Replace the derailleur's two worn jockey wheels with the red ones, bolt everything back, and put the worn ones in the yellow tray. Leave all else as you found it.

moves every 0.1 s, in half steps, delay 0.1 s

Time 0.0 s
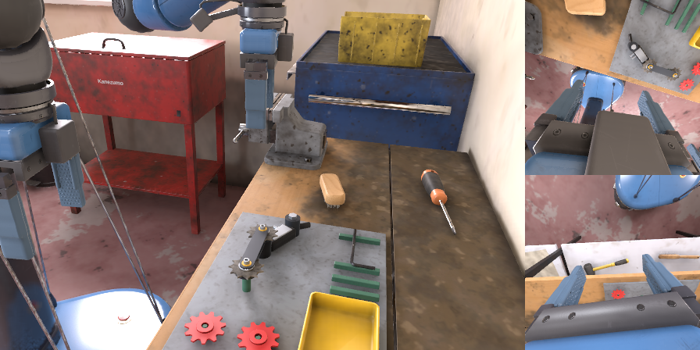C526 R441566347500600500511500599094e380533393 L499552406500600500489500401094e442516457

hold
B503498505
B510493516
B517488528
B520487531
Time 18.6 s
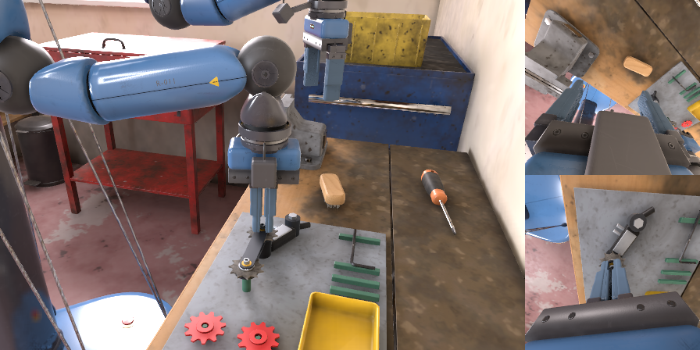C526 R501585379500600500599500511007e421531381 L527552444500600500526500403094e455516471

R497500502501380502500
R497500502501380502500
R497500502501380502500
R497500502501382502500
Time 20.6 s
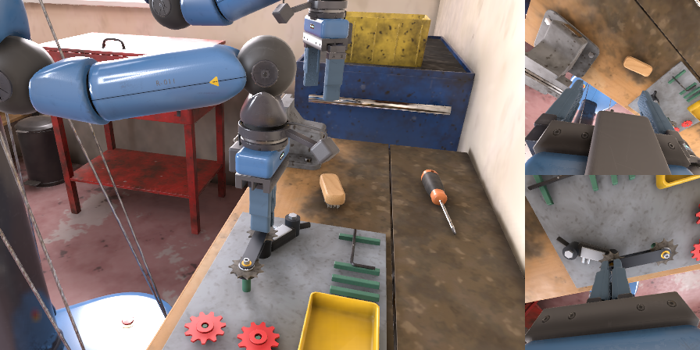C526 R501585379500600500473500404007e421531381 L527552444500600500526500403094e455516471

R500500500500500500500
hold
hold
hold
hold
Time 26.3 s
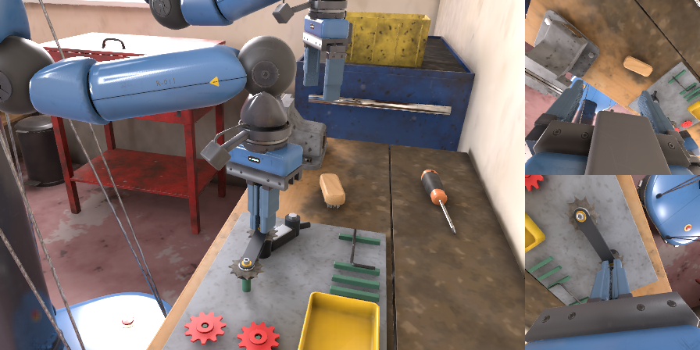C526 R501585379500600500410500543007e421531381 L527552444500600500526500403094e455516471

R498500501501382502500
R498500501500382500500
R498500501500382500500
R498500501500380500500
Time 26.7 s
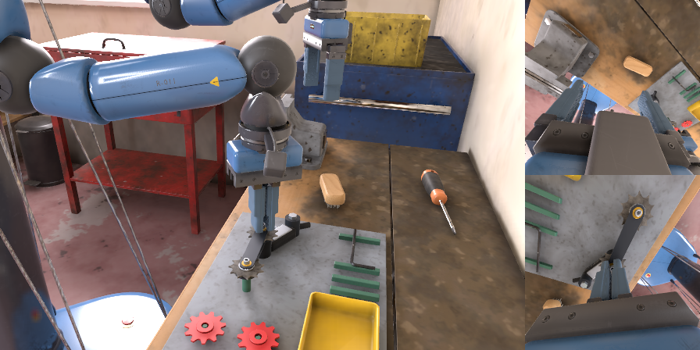C526 R501585379500600500410500457007e421531381 L527552444500600500526500403094e455516471

R498500501500382500500
R498500501500390500510
R498500501501430502506
hold
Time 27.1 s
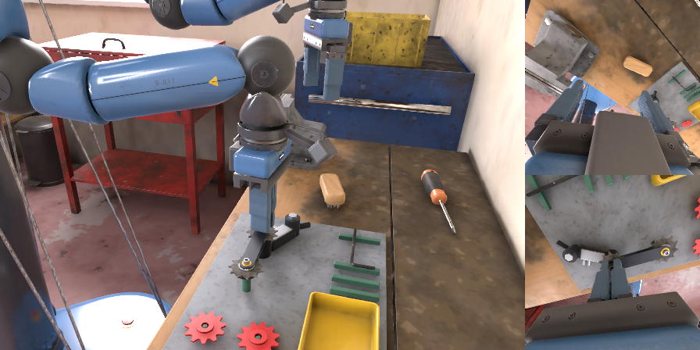C526 R501585379500600500471500404007e421531381 L527552444500600500526500403094e455516471

hold
hold
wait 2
R500498500500550500500
R500498500499600498500
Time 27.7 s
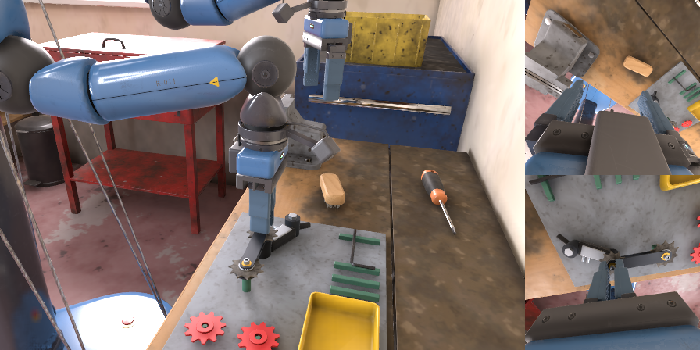C526 R501585379500600500475500403013e421531381 L527552444500600500526500403094e455516471

R500500500499616498500
R500500500500618500500
R500500500500618500500
R500500500500618500500
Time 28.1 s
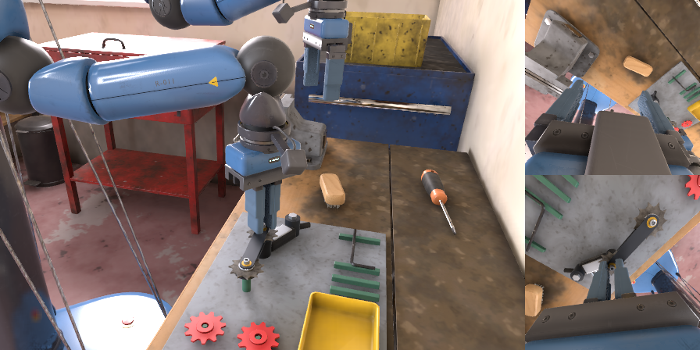C526 R501585379500600500412500452013e421531381 L527552444500600500526500403094e455516471

R500500500500618500500
R500498500500618500500
R500498500500618500500
R500500500500620500500
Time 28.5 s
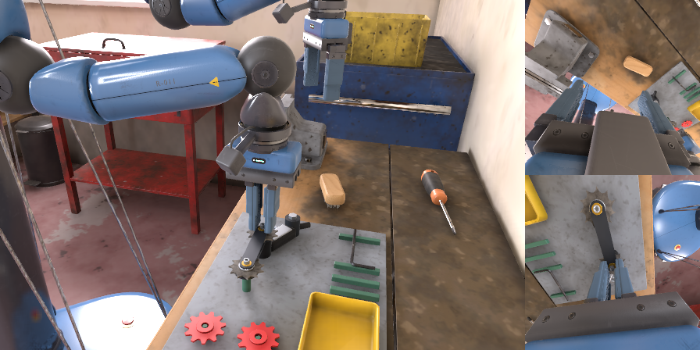C526 R501585379500600500408500538013e421531381 L527552444500600500526500403094e455516471

R500500500500620500500
R500500500500618500500
R500500500500618500500
R497500499500618500500
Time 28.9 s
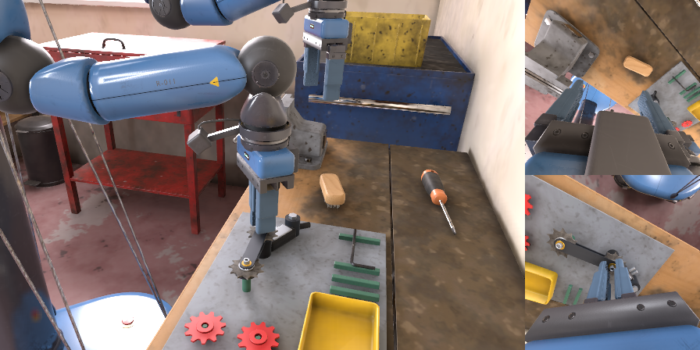C526 R501585379500600500473500596013e421531381 L527552444500600500526500403094e455516471

R497498499500618500500
R500500500500620500500
R500500500500620500500
R500500500500618500500
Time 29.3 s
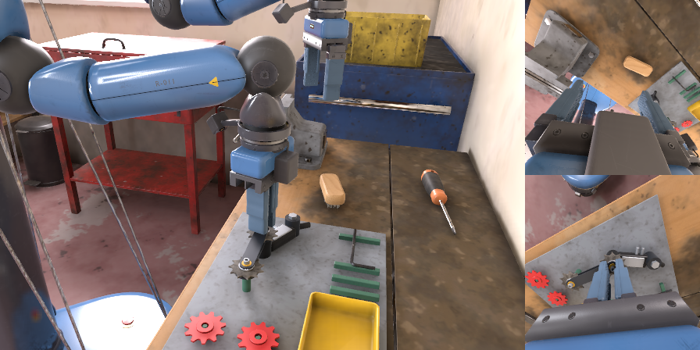C526 R501585379500600500558500581013e421531381 L527552444500600500526500403094e455516471

R500500500500618500500
R500498500500618500500
R500498500500618500500
R500500500500618500500
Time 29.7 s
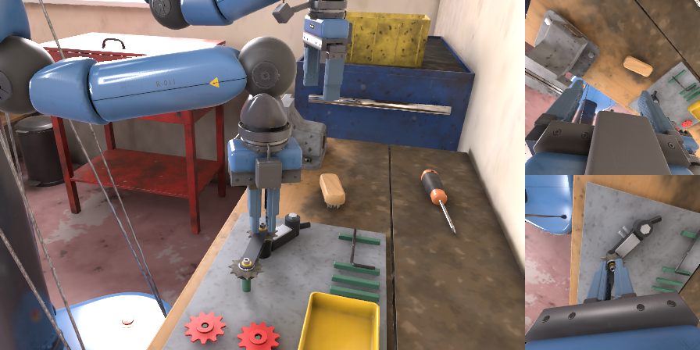C526 R501585379500600500600500506013e421531381 L527552444500600500526500403094e455516471

R498500501500620500500
R498500501499620498500
R500500500499618498500
R500498500500610500487
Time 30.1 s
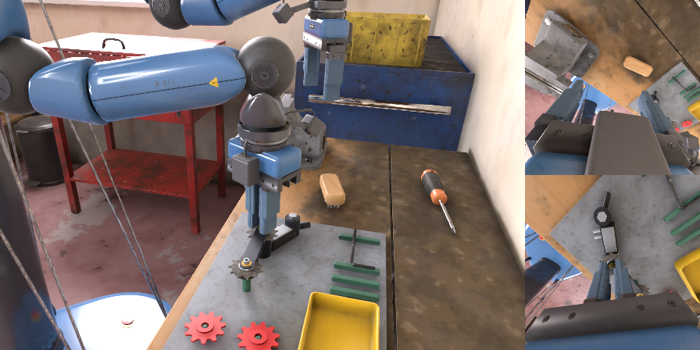C526 R501585379500600500566500425013e421531381 L527552444500600500526500403094e455516471

R500498500500570500500
hold
hold
R500500500500492500500
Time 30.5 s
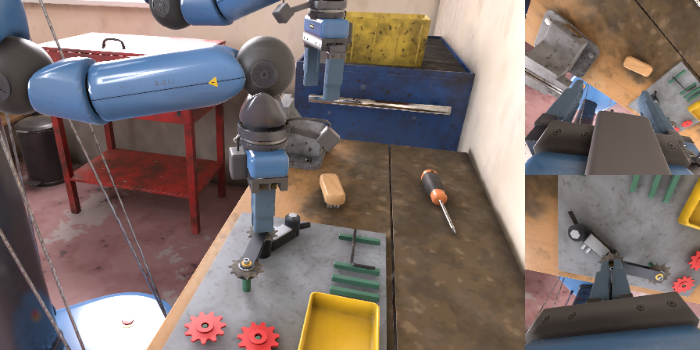C526 R501585379500600500519500402007e421531381 L527552444500600500526500403094e455516471

R500500500500450500500
R500500500500406500500
R500500500500386500500
R501500502500382500500
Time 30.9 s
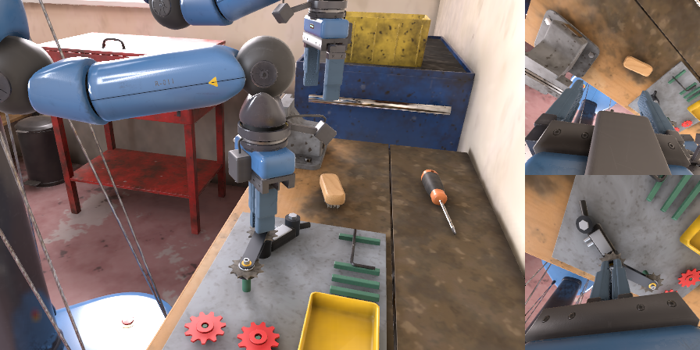C526 R501585379500600500553500415007e421531381 L527552444500600500526500403094e455516471

R499500503500382500500
R499500503500380500500
R499500503501380502500
R498500501501382502500
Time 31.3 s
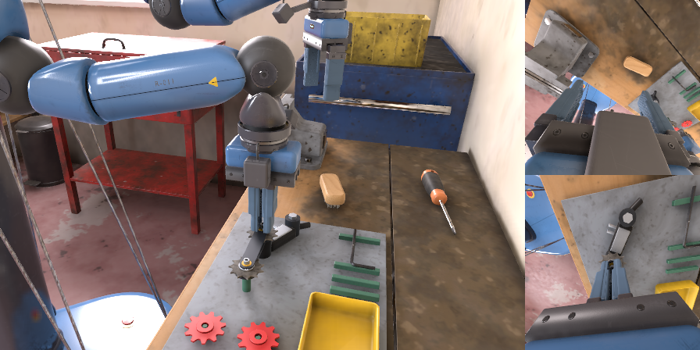C526 R501585379501600500599499489007e421531381 L527552444500600500526500403094e455516471

R498500501500382500500
R498500501500382500500
R497500502501380502500
R497500502501380502500
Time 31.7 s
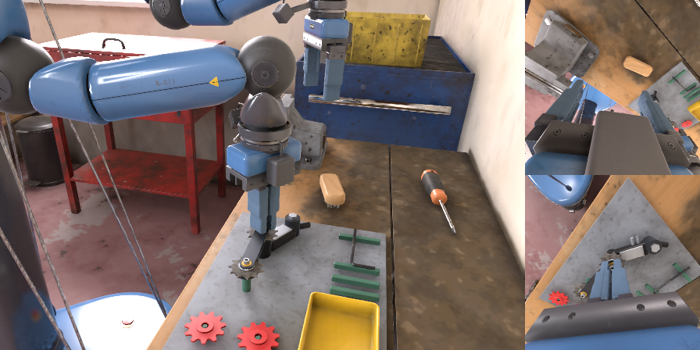C526 R501585379500600500571500570007e421531381 L527552444500600500526500403094e455516471

R497500502501382502500
R497500502500382500500
R498500501500382500500
R497500499500382500500
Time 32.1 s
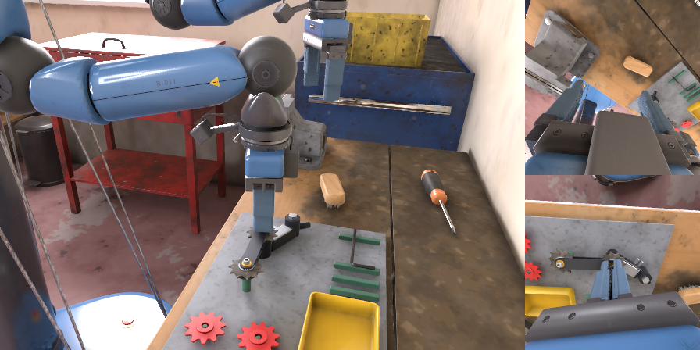C526 R501585379500600500489500599007e421531381 L527552444500600500526500403094e455516471

R497500499500382500500
R497500499498380501500
R497500499498380501500
R497500499498382501500
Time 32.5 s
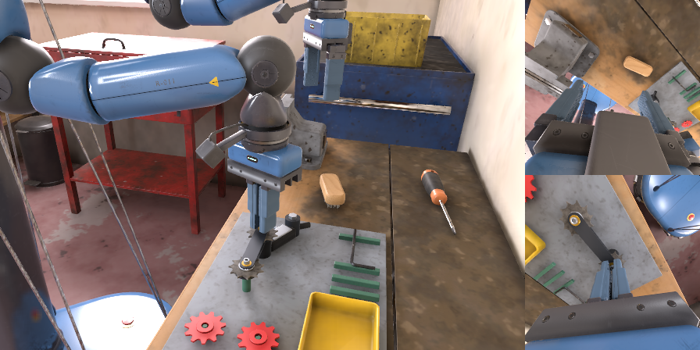C526 R501585379500600500415500553007e421531381 L527552444500600500526500403094e455516471

R497500499500382500500
R497500499501382502500
R499500498500382500500
R499500498500382500500
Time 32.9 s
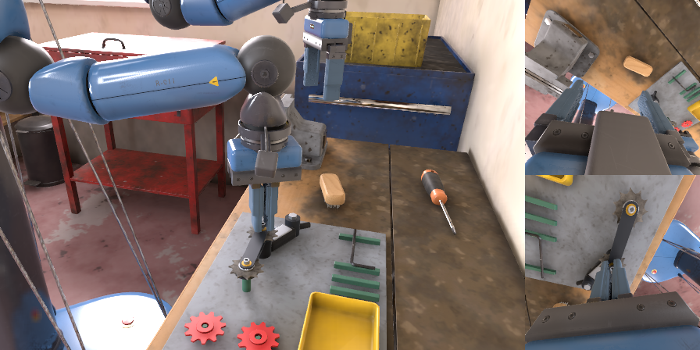C526 R501585379500600500406500467007e421531381 L527552444500600500526500403094e455516471

R500500500500382500500
R500500500500388500510
R500500500500430500506
hold
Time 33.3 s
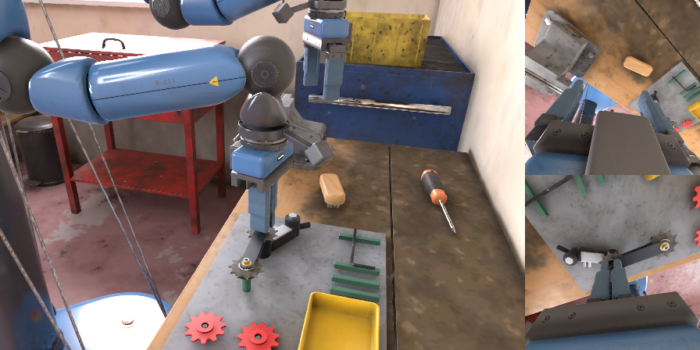C526 R501585379500600500464500407007e421531381 L527552444500600500526500403094e455516471

hold
hold
hold
hold
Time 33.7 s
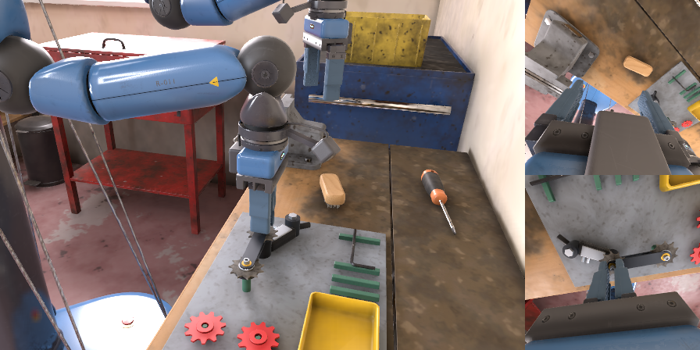C526 R501585379500600500474500403013e421531381 L527552444500600500526500403094e455516471

hold
R500500500500550500500
R500500500500600500500
R500500500500616500500
R500498500500618500500
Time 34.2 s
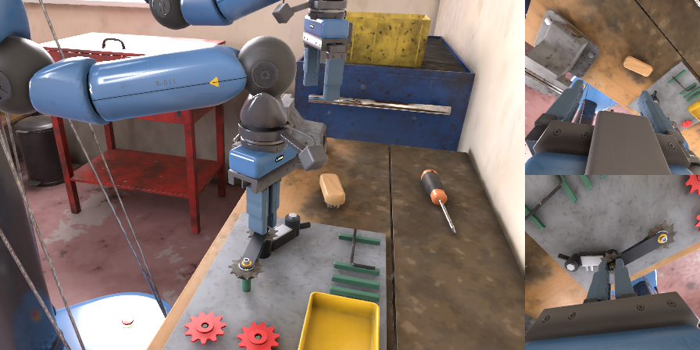C526 R501585379500600500433500426013e421531381 L527552444500600500526500403094e455516471

R498498501500618500500
R498500501498618501500
R500500500498620501500
R500500500500618500500
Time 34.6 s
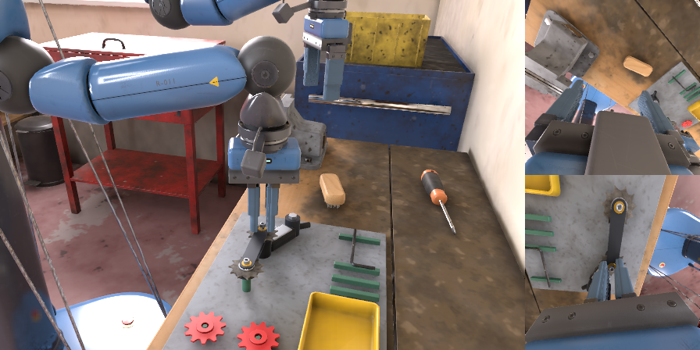C526 R501585379500600500400500506013e421531381 L527552444500600500526500403094e455516471

R499500498500618500500
R499500498500618500500
R500498500500618500500
R498500501500618500500
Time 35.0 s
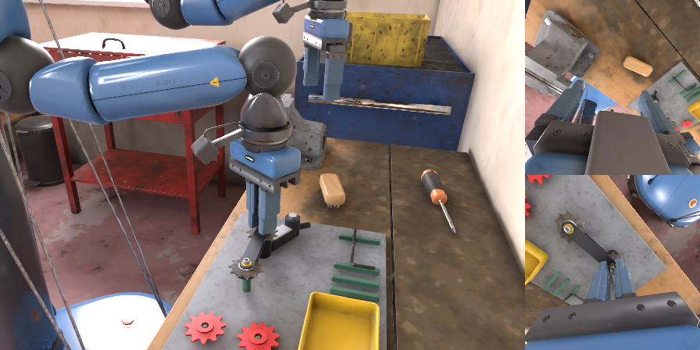C526 R501585379500600500442500582013e421531381 L527552444500600500526500403094e455516471

R500500500500620500500
R500500500500620500500
R500498500500618500500
R500500500500618500500
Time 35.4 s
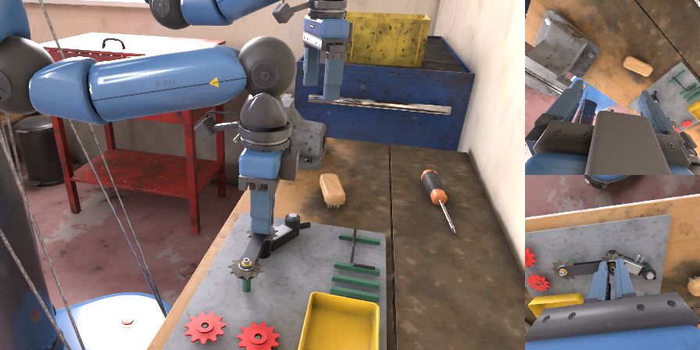C526 R501585379500600500528500596013e421531381 L527552444500600500526500403094e455516471

R500500500500618500500
R500500500500618500500
R498498501500618500500
R498500501500618500500
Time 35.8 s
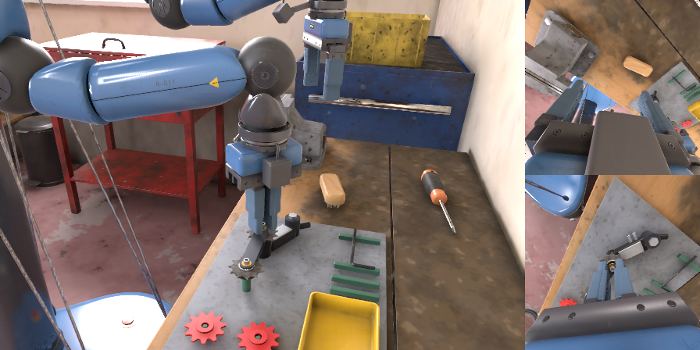C526 R501585379500600500592500538013e421531381 L527552444500600500526500403094e455516471

R500500500500620500500
R500500500500620500500
R500498500500618500500
R500498500500618500500
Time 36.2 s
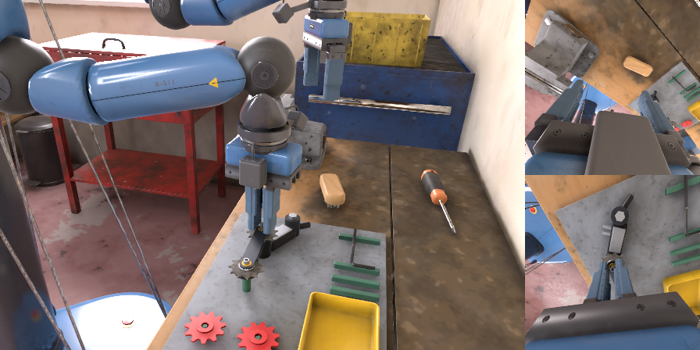C526 R501586379500600500587500452013e421531381 L527552444500600500526500403094e455516471

R500500500498618501500
R500500500498610501487
R500500500500570500500
hold
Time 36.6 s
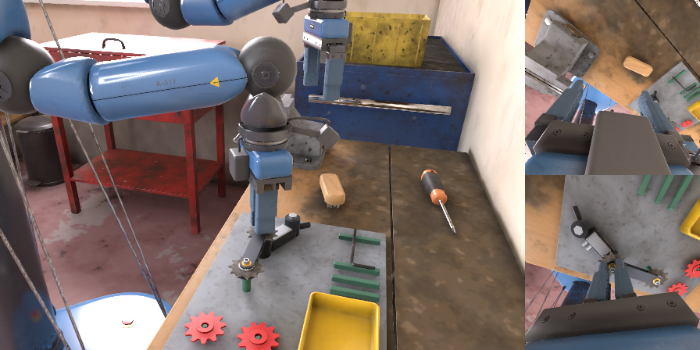C526 R501585379500600500524500403013e421531381 L527552444500600500526500403094e455516471

hold
hold
hold
R498498501500492500500
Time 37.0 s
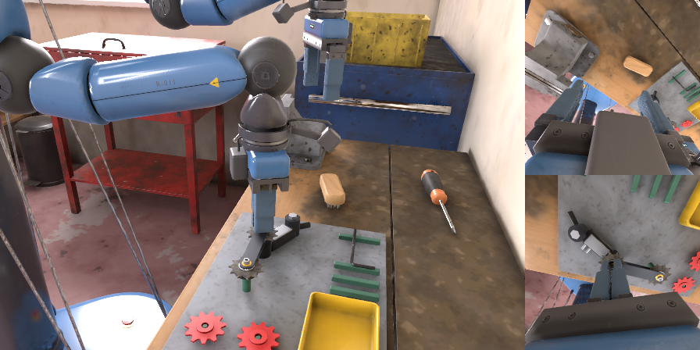C526 R501586379500600500520500402007e421531381 L527552444500600500526500403094e455516471

R498498501500454500500
R498498501500410500500
R498498501500390500500
R498498501500386500500
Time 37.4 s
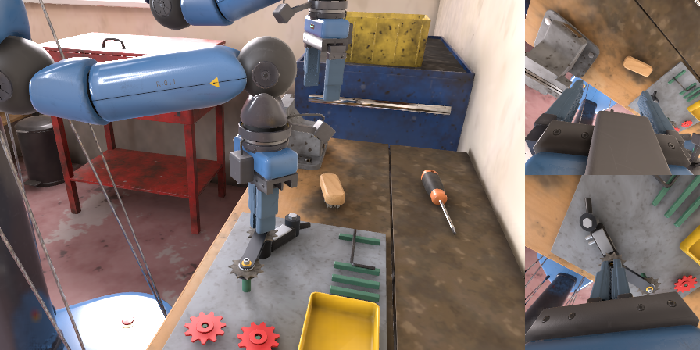C526 R501585379500600500561500421007e421531381 L527552444500600500526500403094e455516471

R498498501500386500500
R498498501500386500500
R498496501500386500500
R498496501503388501500
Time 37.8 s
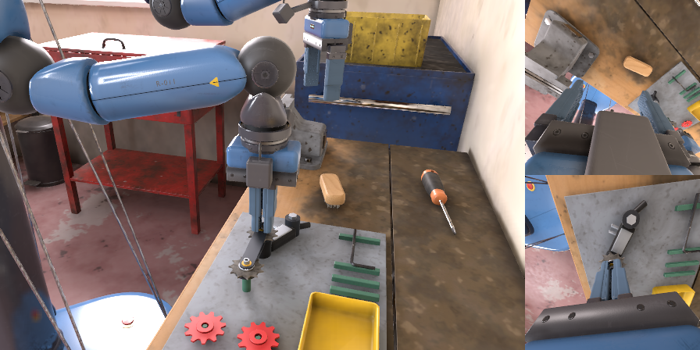C526 R501585379500600500600500494007e421531381 L527552444500600500526500403094e455516471

R498496501501386502500
R498496501500386500500
R498496501500386500500
R498496501500388500500
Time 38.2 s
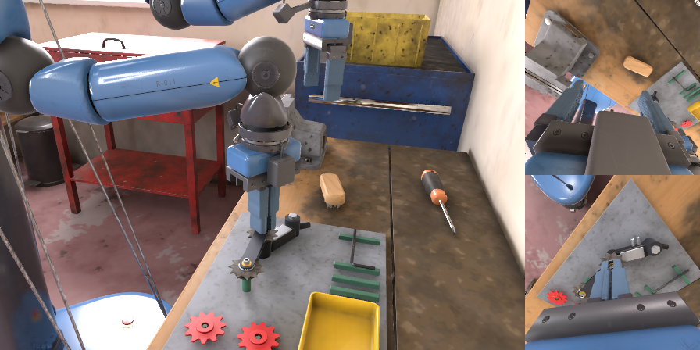C526 R501585379500600500569500572007e421531381 L527552444500600500526500403094e455516471

R498496501500388500500
R498494501500386500500
R498494501501386502500
R498498501500394500500
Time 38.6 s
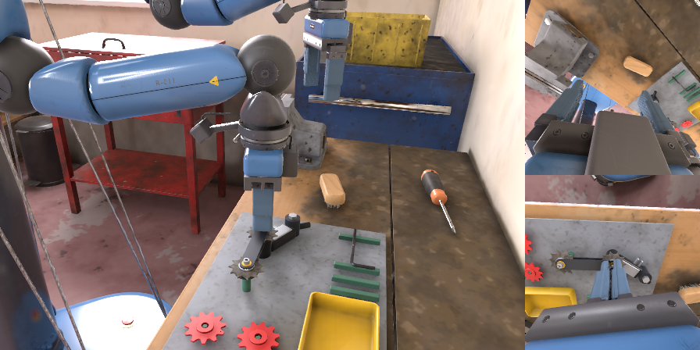C526 R501585379500600500491500600007e421531381 L527552444500600500526500403094e455516471

R500500500500434500500
R500500500500476500500
hold
hold
